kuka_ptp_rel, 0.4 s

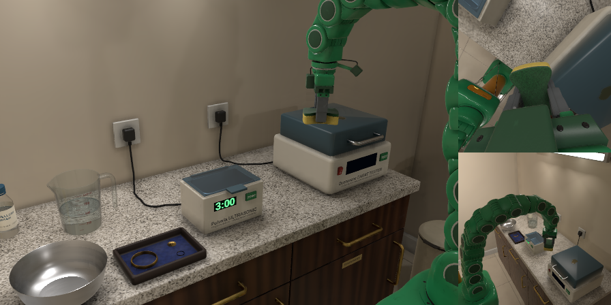R joints -5 5 11 21 -21 27 -49, 580 -75 264, -1 1 -100, 78 -62 -1, 46. Camera -263 788 628, 77 -51 -38, -55 -84 0

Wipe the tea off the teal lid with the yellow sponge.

PTP_REL {A1 4.03, A2 1.74, A3 -0.29, A4 -2.03, A5 1.03, A6 0.72, A7 8.34}
GRIP(42.7)
